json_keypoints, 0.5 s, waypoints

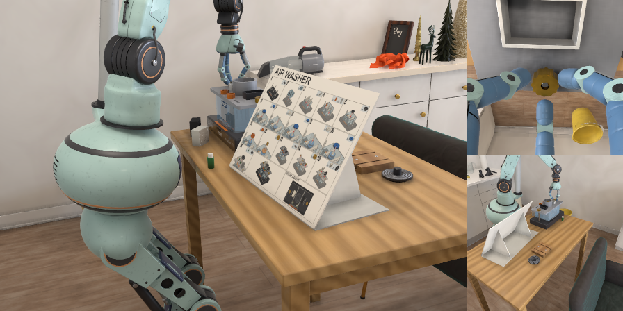R 314 268 169, 0 0 -100, -89 46 0, 31, tips 0 -24 146, 20 11 146, -20 11 146. Base. Camera -182 -1335 496, 28 90 -34, 95 -31 -4
{"arm": {"points": [313.8, 268.4, 289.0, 336.5, 256.7, 169.0, 291.5, 279.9, 168.9], "thumb": [0.0, -24.2, 146.4], "index": [19.7, 11.3, 145.6], "middle": [-20.0, 11.4, 145.6]}, "base": [0.0, 0.0, 0.000]}

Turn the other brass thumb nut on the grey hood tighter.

{"arm": {"points": [313.5, 268.1, 283.9, 334.8, 257.2, 163.9, 292.9, 279.0, 163.8], "thumb": [0.0, -20.2, 146.1], "index": [16.7, 9.8, 146.3], "middle": [-17.0, 9.9, 146.2]}, "base": [0.1, 0.0, 0.000]}
